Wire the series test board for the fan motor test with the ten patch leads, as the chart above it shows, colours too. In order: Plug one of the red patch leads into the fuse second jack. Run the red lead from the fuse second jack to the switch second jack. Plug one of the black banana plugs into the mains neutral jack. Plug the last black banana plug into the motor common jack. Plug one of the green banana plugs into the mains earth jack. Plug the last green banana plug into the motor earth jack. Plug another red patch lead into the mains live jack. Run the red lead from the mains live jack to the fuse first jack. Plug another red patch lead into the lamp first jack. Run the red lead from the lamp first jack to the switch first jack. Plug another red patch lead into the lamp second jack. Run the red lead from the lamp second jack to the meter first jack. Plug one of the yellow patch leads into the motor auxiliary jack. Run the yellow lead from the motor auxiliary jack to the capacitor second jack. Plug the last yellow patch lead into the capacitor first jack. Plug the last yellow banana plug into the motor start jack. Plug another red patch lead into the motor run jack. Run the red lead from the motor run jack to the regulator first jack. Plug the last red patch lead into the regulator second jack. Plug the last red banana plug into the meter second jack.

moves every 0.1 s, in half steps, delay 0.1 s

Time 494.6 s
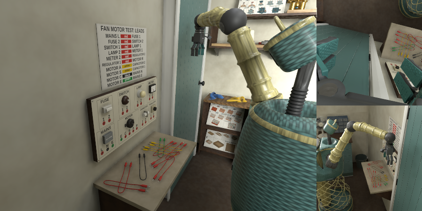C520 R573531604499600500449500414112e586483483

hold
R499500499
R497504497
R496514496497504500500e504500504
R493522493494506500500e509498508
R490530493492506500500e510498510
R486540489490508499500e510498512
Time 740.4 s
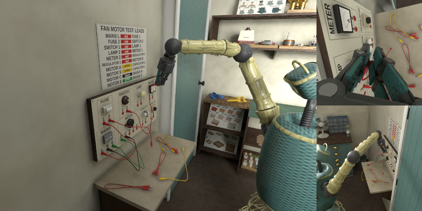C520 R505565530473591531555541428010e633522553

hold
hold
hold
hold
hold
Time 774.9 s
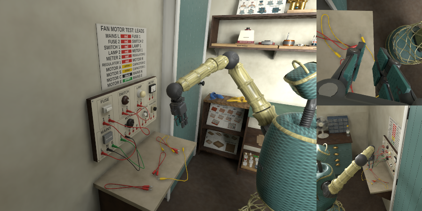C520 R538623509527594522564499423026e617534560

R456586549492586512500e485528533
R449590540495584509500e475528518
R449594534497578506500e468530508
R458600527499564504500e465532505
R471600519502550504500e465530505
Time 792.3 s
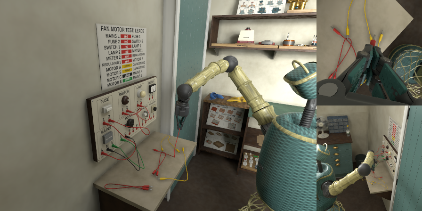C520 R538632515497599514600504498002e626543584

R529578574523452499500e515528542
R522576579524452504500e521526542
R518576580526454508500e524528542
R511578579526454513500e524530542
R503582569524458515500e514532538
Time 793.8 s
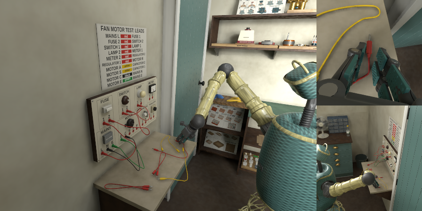C520 R546674545462581545579502562024e627558599

R497486500542502534500e430472414
R496490502542502534500e421484409
R494492503542502534500e415496406
R494492503538500530500e424504417
R496494504529500522500e439508434
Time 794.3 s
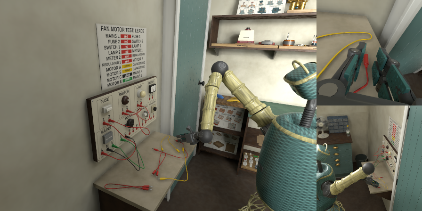C520 R545670546444543570579502562024e609552578

R499498501516502512500
R499498499506502505500
hold
R500500500
R499504501500498500500
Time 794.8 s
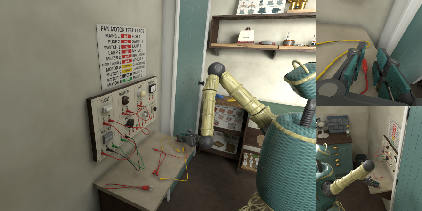C520 R544670547441531574579503561024e600553569

R493514507500488500500
R488526513501480501500
R492524512501486501500e498516517
R497514503500494500476
hold
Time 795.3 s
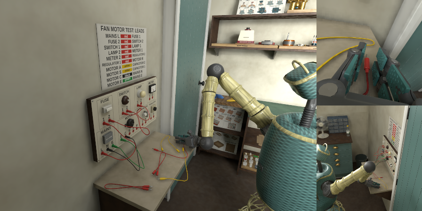C520 R542674549434530568572503569024e600555571

hold
hold
R501498499
R511474494
R517444488e544458503
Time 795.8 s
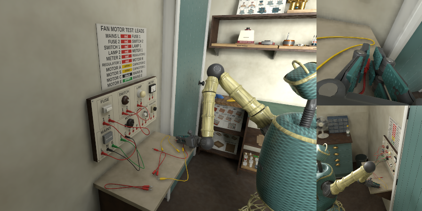C520 R543674549433530568572502569010e600555571

R512412478499500499500e565440501
R501398470e578432496
R499390460498500496500e585432495
R506390456497498494500e588436495
R517390453496496496500e592438496
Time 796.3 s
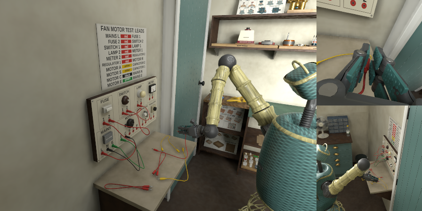C520 R545649541434533567572502570010e618540571

R524392451496496496500e595446499
R528394455496494496500e599456503
R526396458496492496500e587480530
R495406462499488499500e539526567
R455420469501484501500e496544565
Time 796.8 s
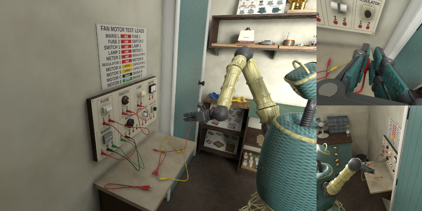C520 R551619528431539561567503574010e643527573

R416444478504482504500e475530529
R395456478506482508500e465516502
R386462481506480511500e462514494
R382464488505480510500e462516497
R385460499506482508500e465518500
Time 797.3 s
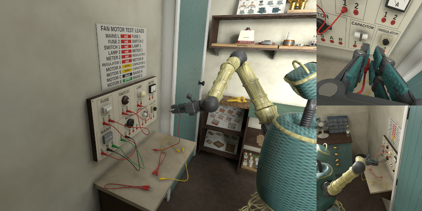C520 R526605522420533551554503584010e638534580

R387458503504486507500e467518500
R387466518503488506500e465522502
R391480532503492506500e462524505
R409492535e465524505
R436500527
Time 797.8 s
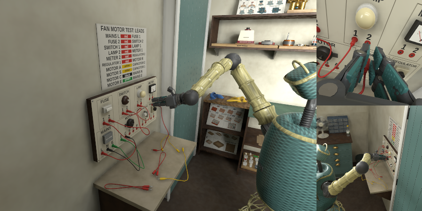C520 R499596526415529544546502589010e628538579

R468502517
hold
hold
hold
hold
